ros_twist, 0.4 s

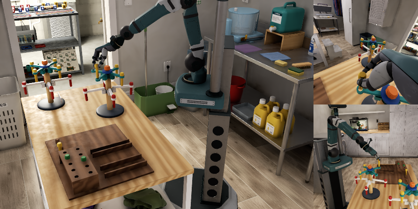R 578 143 333, 23 50 -83, 91 -42 -1, 9, tips 15 31 124, 16 64 125, 7 44 63. Base. Camera -40 1785 978, 15 -88 -46, -98 -17 0

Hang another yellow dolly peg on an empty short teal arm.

twist: {linear: {x: 0.002, y: 0.000, z: -0.102}, angular: {x: 0.02, y: 0.00, z: -0.01}}
gripper: {position: 0.000}
thumb: {thumb_x: 0.000, thumb_y: 0.000, thumb_z: 0.000}
index: {index_x: 0.000, index_y: 0.000, index_z: 0.000}
middle: {middle_x: 0.000, middle_y: 0.000, middle_z: 0.000}
cmd_vel: {linear: {x: 0.000, y: 0.000}, angular: {z: 0.000}}
